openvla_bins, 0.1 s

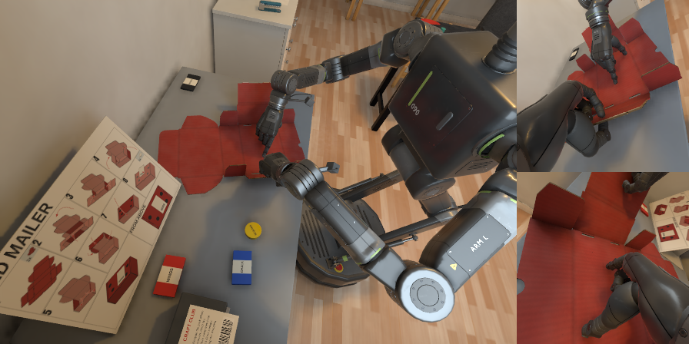R 43 -109 961, -10 54 83, -36 76 -54, 74, tips 15 -13 122, 15 108 123, 6 44 74, -10 40 66, -21 39 59. L 50 17 782, -14 47 87, 33 85 -41, 0, tips 16 -37 108, 20 -52 103, 6 -45 63, -10 -43 56, -22 -42 51. Base. Camera 1503, 10 -55 -83

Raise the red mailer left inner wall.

128 128 128 128 128 128 157 128 128 128 128 128 128 128 128 128 128 128 128 128 128 128 127 129 129 128 128 128 0 128 128 128 128 128 128 128 128 128 128 128 128 128 128 128 128 128 128
